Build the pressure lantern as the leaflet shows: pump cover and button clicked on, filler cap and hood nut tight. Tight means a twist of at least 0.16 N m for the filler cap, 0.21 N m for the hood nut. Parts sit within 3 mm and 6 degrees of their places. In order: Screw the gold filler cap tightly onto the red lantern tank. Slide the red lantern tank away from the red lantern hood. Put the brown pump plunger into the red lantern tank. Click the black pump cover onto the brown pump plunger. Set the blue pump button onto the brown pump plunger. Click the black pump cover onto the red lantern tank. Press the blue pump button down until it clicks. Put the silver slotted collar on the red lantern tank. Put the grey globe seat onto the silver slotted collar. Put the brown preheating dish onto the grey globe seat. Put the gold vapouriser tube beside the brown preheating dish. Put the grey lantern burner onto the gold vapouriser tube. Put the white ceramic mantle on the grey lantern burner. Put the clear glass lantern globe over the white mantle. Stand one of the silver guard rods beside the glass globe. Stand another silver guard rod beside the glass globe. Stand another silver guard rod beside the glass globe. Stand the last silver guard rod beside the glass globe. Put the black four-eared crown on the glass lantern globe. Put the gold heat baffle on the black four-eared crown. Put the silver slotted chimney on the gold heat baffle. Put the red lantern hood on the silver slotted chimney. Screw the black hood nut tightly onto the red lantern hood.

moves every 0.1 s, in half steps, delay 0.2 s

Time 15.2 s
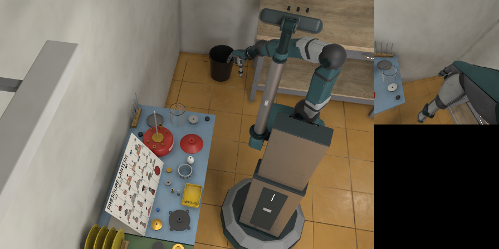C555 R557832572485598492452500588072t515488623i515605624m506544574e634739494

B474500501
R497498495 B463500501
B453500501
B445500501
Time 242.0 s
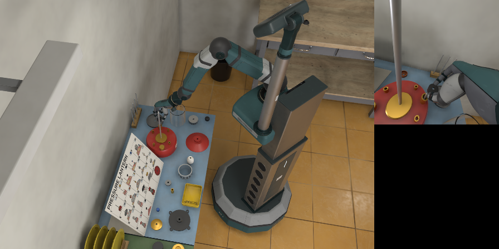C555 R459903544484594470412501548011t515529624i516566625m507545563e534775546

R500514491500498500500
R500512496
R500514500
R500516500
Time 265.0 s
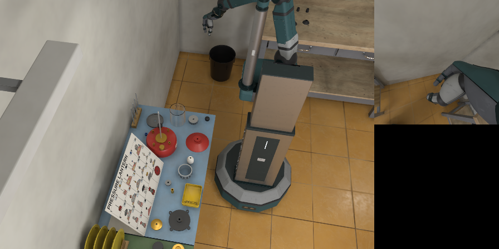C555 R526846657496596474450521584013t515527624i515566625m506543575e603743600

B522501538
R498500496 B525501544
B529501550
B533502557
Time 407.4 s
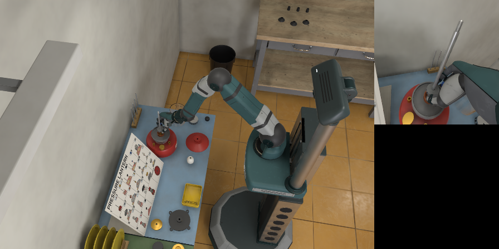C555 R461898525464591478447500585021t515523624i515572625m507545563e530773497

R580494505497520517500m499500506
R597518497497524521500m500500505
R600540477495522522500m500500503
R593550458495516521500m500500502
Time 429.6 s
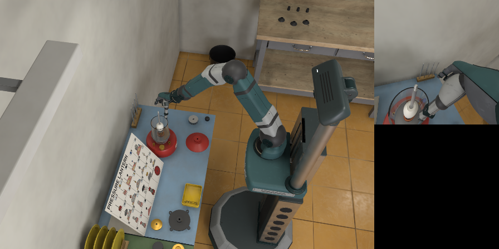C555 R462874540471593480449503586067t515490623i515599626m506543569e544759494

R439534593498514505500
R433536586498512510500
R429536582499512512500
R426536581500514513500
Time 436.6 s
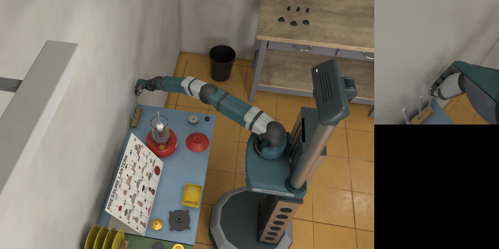C555 R423899586452587485469500595000t515539625i516556626m506543571e523820517

hold
hold
R502502499
hold
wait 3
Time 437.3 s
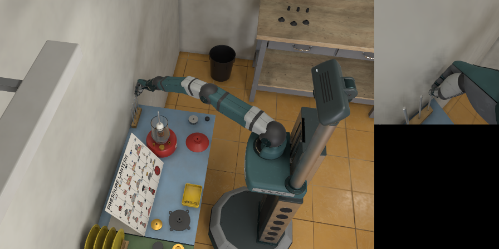C555 R423899586452587485469500595000t515539625i516556626m506543569e523819517

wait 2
R500494500
R500486500
R498474501
R499466503
R499466503
R501474502
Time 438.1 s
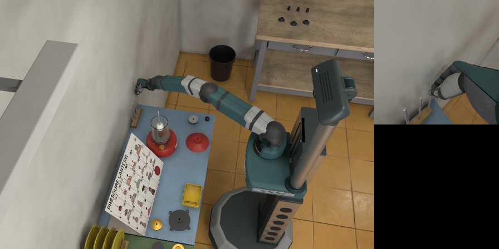C555 R423897586452587485469500595000t515539625i516556626m506543569e523817517

R500484500
hold
hold
hold
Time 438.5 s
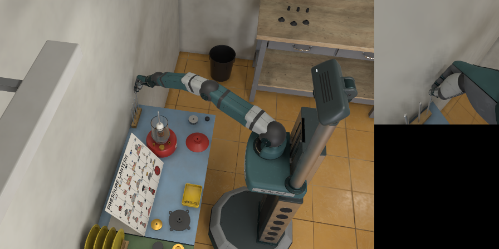C555 R423891586452587485469500595000t515539625i516556626m506543569e524813517

hold
hold
hold
R505490497
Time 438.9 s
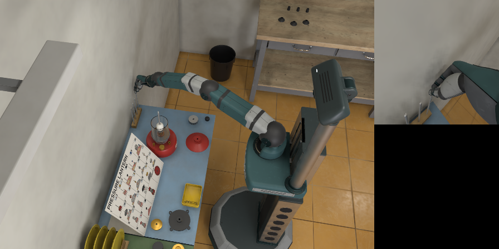C555 R423892586452587485469500595000t515539625i516556626m506543569e524813517

R515480490500500500500
R538468477
R559464462
R577460449500500500500
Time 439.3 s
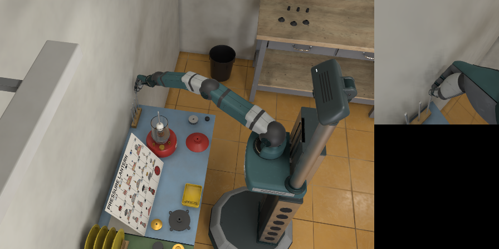C555 R424890586452587485469500595000t515539625i516556626m506543569e524809517

R587462441500502500500
R591466435
R592468433
R591470431
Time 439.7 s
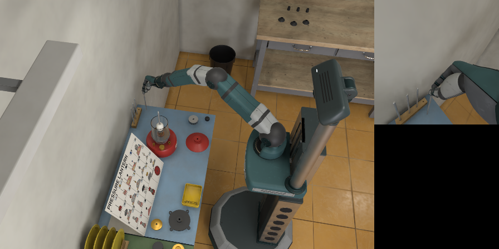C555 R439882576452586486470499595000t515539625i516556626m506543569e530786513

R588472430
R586476426
R584478423500498500500
R581480420
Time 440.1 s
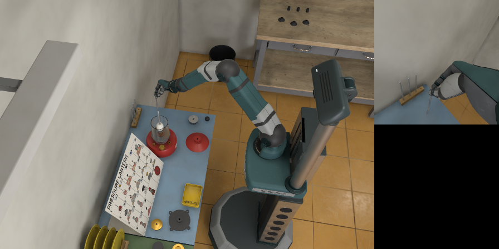C555 R457876563451586486471499596000t515539625i516556626m506543569e540768505

R578482415499496498500t501505498i501493497m500501499
R572484411499494498500
R566486407502492499500
R556490401502488499500
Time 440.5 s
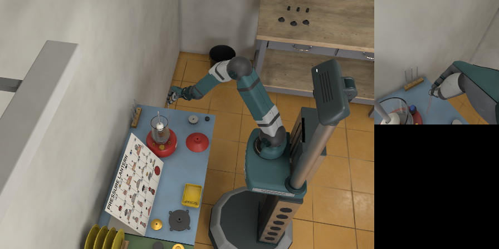C555 R474872547451586486470498595000t515539625i516555626m506544569e550756496

R542494395500486500500
R510500395500480500500
R476508402501476502500
R445514420503476501500
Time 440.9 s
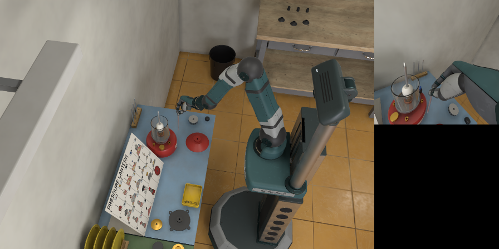C555 R487870527452586484463497593000t516538625i516555626m506544568e558749487

R431516438501478502500
R439512459501484502500
R459508476501490502500
R479504488
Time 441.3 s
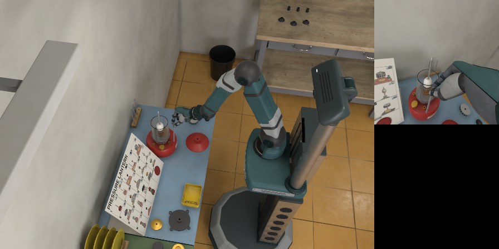C555 R479872511455586478449495586000t516538625i516555626m506544568e553750483

hold
hold
hold
hold
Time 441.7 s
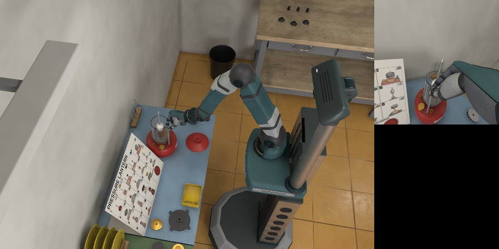C555 R474873508455586477445494583000t516538625i516555626m506544568e549751483

hold
hold
hold
hold
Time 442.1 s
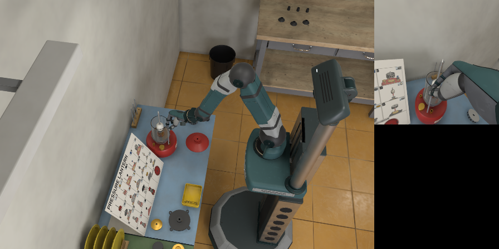C555 R473873508455586477445494583000t516538625i516555626m506544568e549751483

R500500504
R500500509500502500500
R503504514
R503506519500504500500
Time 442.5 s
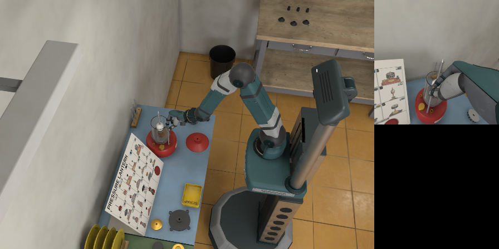C555 R473873508455586477445494583000t516538625i516555626m506544568e549752483

R503506523501506502500
R503508523
R503512516500504500500
R503514510
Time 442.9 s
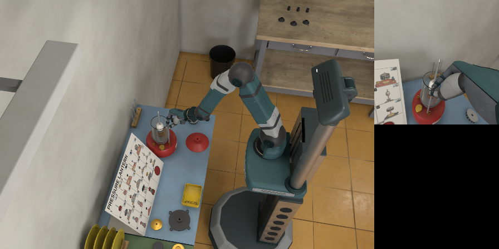C555 R474874512454586478448494585000t516538625i516555626m506544568e549752485

R502512504
R501512502
R500508500
R500506500
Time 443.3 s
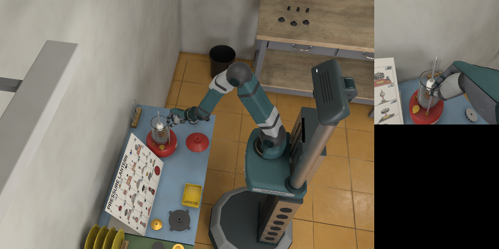C555 R474877514454586479449494586000t516538625i516555626m506544568e547754486

hold
R501502502
hold
hold
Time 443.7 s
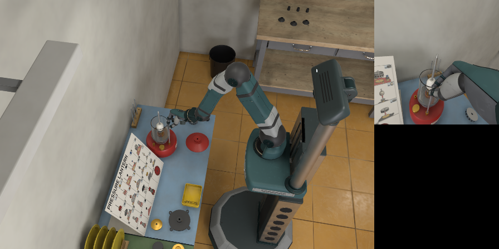C555 R474878514454586479449494586000t516538625i516555626m506544568e546755487

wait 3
R498504501
R496508502
R494512505
R494514505
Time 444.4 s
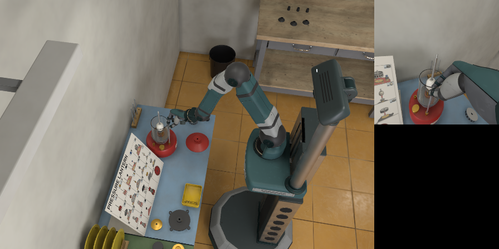C555 R474878514454586479449494586000t516538625i516555626m506544568e545755487

R496514504
R499510503
R501506502
hold
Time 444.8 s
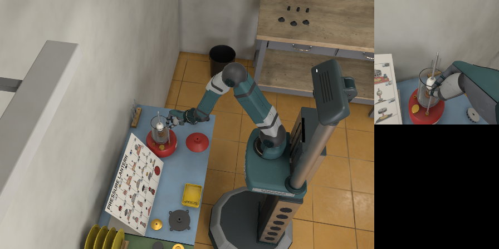C555 R473881515454586479449494586000t516538625i516555626m506544568e543757489

R500500500500500500500
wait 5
R500498500t500503499i500497499
Rt499500500i500499500
R500496500t500498500i500502500
Rt500496500i499504500
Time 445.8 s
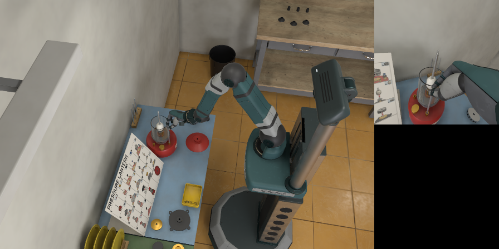C555 R473882515454586479449494586000t516538625i516555626m506544568e542758489

Rt500494499i499506499m500500502
R500496500m500499503
R500492500t500497500m500499504
R500486500m500499503
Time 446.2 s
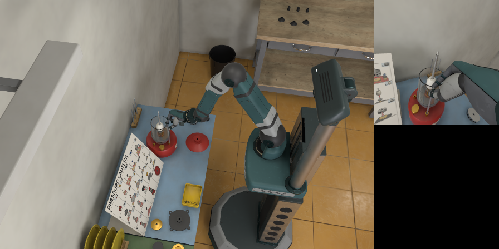C555 R473881515454586479449494586002t515534625i516558625m506544569e543757489

R502482499t500501500m500500502
R504478500t500501500m500500502
R517480498500502500500
R531488496
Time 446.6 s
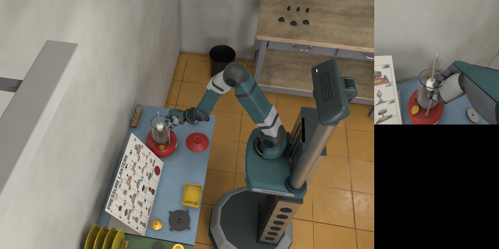C555 R473879515454586479449494586006t515531625i515562625m506543573e545756488

R532494497500502500500
R523498497500502500500
R511500499
R504500500
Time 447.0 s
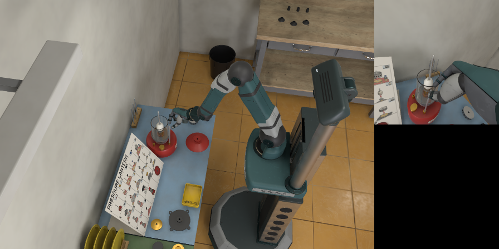C555 R478876515453586480450493587006t515532625i515562625m506543574e549753486

hold
hold
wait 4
R489502501
R479504503
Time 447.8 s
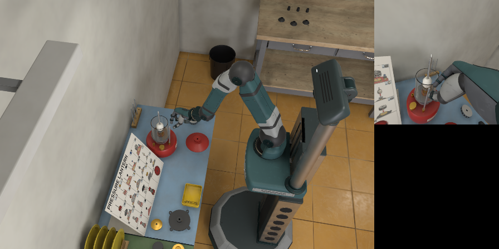C555 R479876515453586480451493587006t515532625i515562625m506543574e549752486

R478510504500498500500
R483516502
R491520500
R498520501
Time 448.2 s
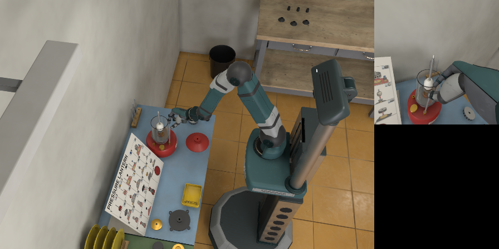C555 R476877515453586480450493586006t515532625i515562625m506543574e548754487

R500518500
R500516500
hold
R500504500
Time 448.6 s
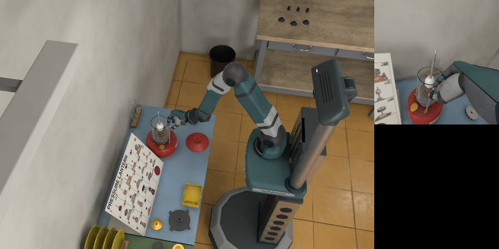C555 R475881515453586479450494586006t515532625i515562625m506543574e544757489

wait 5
Rt500505500i500497501
hold
Rt500505500i501495500
Rt500505500i501493500
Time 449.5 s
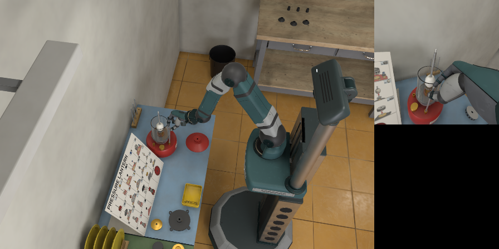C555 R475882515453586479450494586005t515533625i515562625m506543574e543758489

Rt500505500i501493500
Rt500505500i501494500
Rt500504499i501495498m500500499
Rt500504498m500500497
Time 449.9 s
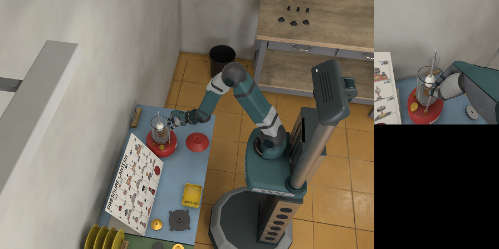C555 R475882515453586479450493586000t515538625i516556627m506543574e543757489

hold
Rm500500497
Rm500500497
hold
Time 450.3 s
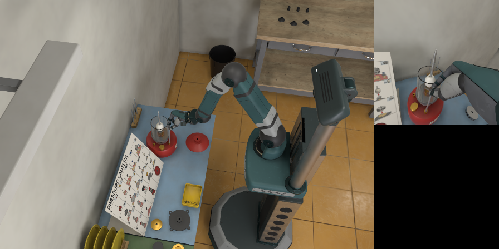C555 R475882515453586479450494586000t515538625i516556626m506543572e543758489

hold
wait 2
R496500500
R491500500
R488500499500498500500
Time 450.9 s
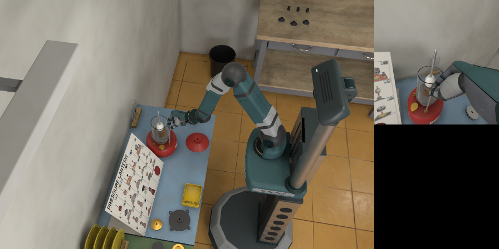C555 R475882515453586479450494586000t515538625i516556626m507543569e543758489

R490500498
hold
hold
hold
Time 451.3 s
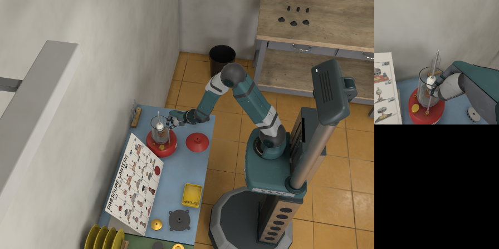C555 R473882515453586479449494586000t515538624i516556626m507543569e542758489

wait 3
Rt500502499i500498499
Rt501500500i500499500
Rt500498500i500502500
Rt500496500i500503500
hold
Rt500498500i500503500m500500501
hold
hold
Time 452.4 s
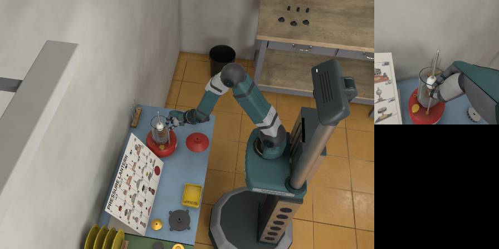C555 R473882515453586479449494586001t515535624i516558626m507543569e542758489

hold
hold
hold
hold
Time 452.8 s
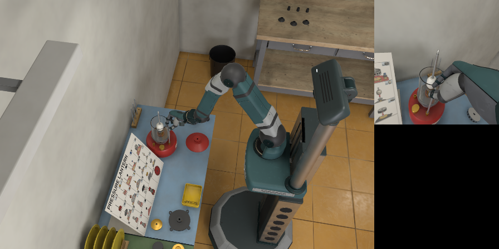C555 R473882515453586479449494586002t515534624i516559626m507543570e542758489

hold
hold
Ri499500500
Rt500498500i499503500m500500502
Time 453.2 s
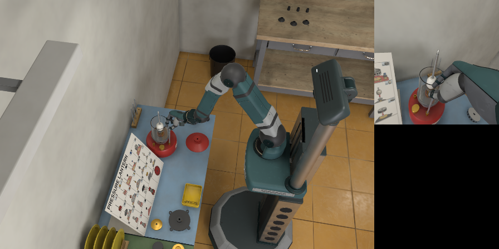C555 R473882515453586479449494586002t515534624i516560626m507543570e542758489

R500498500
Ri499502500m500500502
R500498500m500500502
R500494500m500500502
R500488500
R500482500
